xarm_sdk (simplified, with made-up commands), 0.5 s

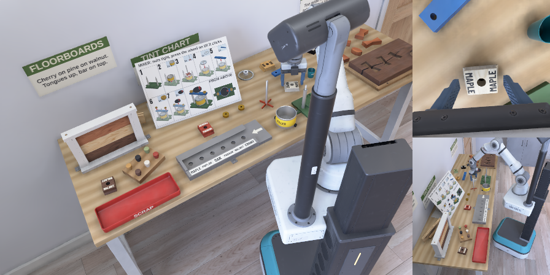R 635 -20 34, 1 -1 -100, -14 -99 1, 78. Base. Camera -638 414 1119, 68 0 -73, -11 -99 -10
arm.set_servo_cartesian([635.2, -19.8, 34.3, 179.5, -0.4, -8.3])
arm.set_gripper_position(603)
base.move(0.0, 0.0, 0.0)

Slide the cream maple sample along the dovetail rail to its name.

arm.set_servo_cartesian([634.9, -20.2, 22.3, 179.5, -0.3, -8.2])
arm.set_gripper_position(185)
